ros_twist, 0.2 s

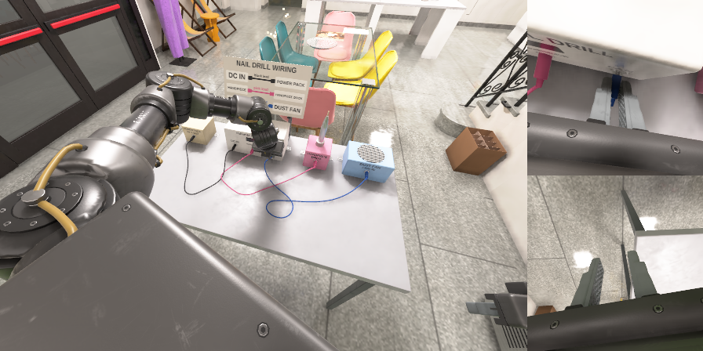R 427 -292 973, 15 9 -98, -50 87 0, 32. L 634 380 876, 46 17 -87, 33 -94 0, 11. Camera 111 44 1475, 52 37 -77, 58 -81 0

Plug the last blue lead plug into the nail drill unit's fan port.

right_twist: {linear: {x: 0.000, y: 0.000, z: 0.000}, angular: {x: 0.00, y: 0.00, z: 0.00}}
right_gripper: {position: 0.032}
left_twist: {linear: {x: 0.023, y: 0.007, z: -0.004}, angular: {x: 0.00, y: 0.00, z: 0.00}}
left_gripper: {position: 0.000}
